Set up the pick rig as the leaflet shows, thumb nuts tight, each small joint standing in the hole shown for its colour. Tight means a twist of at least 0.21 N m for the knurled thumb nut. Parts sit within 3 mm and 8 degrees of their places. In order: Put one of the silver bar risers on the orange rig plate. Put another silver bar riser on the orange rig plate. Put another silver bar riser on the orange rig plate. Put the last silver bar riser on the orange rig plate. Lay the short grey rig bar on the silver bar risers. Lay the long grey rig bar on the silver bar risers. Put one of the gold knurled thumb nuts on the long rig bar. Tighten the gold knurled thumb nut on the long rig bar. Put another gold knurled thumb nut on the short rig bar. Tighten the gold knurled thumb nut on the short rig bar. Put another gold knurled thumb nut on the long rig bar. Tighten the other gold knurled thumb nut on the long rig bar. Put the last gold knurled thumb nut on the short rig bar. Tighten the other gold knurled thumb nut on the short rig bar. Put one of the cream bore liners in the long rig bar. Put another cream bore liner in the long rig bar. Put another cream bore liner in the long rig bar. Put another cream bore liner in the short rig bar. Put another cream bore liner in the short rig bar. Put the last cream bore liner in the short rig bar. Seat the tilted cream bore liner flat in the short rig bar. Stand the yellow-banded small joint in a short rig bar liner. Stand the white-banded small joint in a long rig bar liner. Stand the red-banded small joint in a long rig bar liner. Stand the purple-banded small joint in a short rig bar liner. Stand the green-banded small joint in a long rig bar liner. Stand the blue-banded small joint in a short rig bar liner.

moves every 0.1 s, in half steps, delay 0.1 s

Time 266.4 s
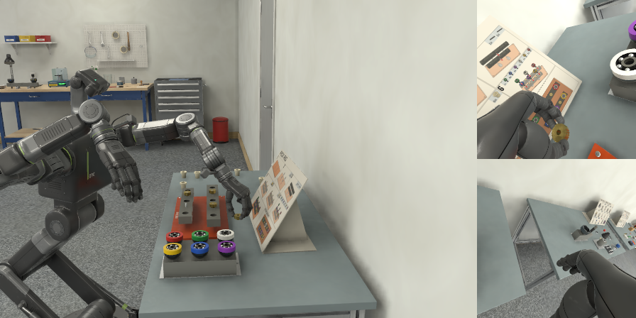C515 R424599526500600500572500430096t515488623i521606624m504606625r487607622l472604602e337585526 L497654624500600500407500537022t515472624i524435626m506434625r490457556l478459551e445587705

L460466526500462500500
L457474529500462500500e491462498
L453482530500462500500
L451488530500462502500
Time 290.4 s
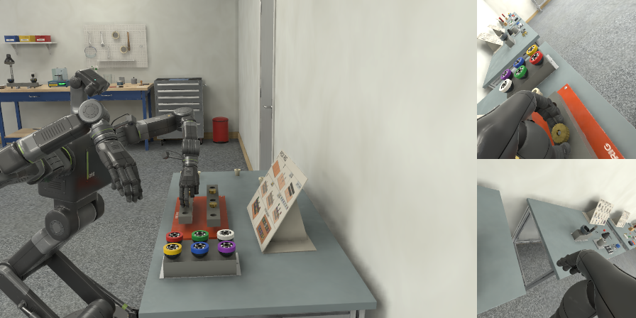C515 R424599526500600500572500430096t515488623i521606624m504606625r487607622l472604602e337584527 L447655654500600501494499600031t516477624i524431625m506431625r489457556l478458551e436590752

L496498501500434500500t500499500r501503504l500501503
L496496501500434500500t499500500r500502506l500501505
L498498502500426498500r500501504l501501504
L500498502500418498500e519500464
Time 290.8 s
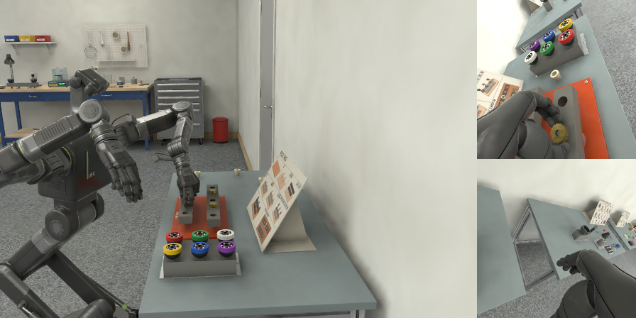C515 R424599526500600500572500430096t515488623i521606624m504606625r487607622l472604602e337584527 L446656654499600501443499582033t515477624i524430625m506429625r490459562l478459555e436584749

L500498500498408498500r500500502l500500502
L500498500500396500500r500500502l500500502e533490410
L500498500500388500500r500500502
L500496500502384500500r500500502e527494378
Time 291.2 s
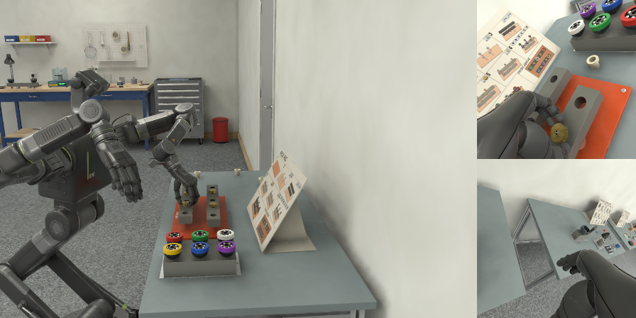C515 R424599526500600500572500430096t515488623i521606624m504606625r487607622l472604602e337584527 L447655653500600499403500525033t515477624i524430625m506429625r490459564l478460558e442583733

L498498502502384500500r500500502
L498498502502382500500l501501501e510502388
L496502503502384502500e495472393
L498498502502384502500e488466407
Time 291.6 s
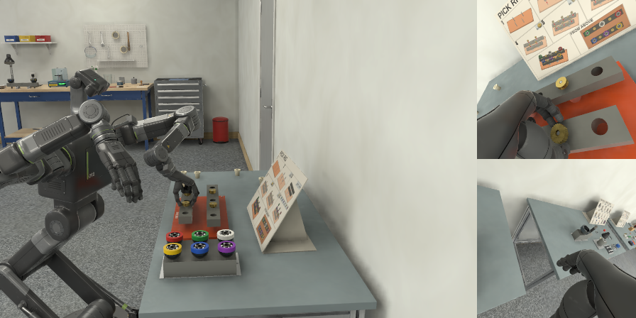C515 R424599526500600500572500430096t515488623i521606624m504606625r487607622l472604602e337584527 L447655653500600499411500454033t515477624i524430625m506429625r490460566l478460559e444583716

L498496502502394500500t500495500i500505500m501504500l500501501e490480429
L496498503500414500500e488486451
L498498502500450502500t500495500i500505500m500504500
L498496502500490502500t500496500i499500500m500499500
